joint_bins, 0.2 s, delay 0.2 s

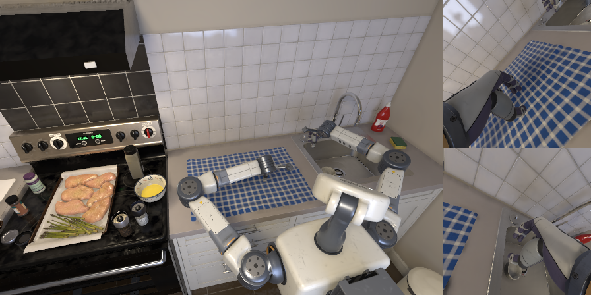R joints 110 51 -108 77 70 -63 53, 703 -391 1025, 8 -4 -100, 93 -36 9, 36, tips 15 21 125, 24 72 126, 7 73 125, -10 40 66, -21 39 59. L joints 103 28 -86 114 66 -78 69, 514 -4 1043, 8 -4 -100, -93 36 -9, 36, tips 15 -21 124, 24 -72 125, 7 -72 125, -10 -40 66, -22 -39 59. Torso joints 627. Base. Camera -228 395 1878, 76 -19 -62, -26 -97 -2

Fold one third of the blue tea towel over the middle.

128 127 128 128 128 128 129 97 128 128 128 128 128 128 128 128 128 128 128 128 128 128 128 128 129 128 128 128 128 128 96 128 128 128 128 128 128 128 128 128 128 128 128 128 128 128 128 122 87 145
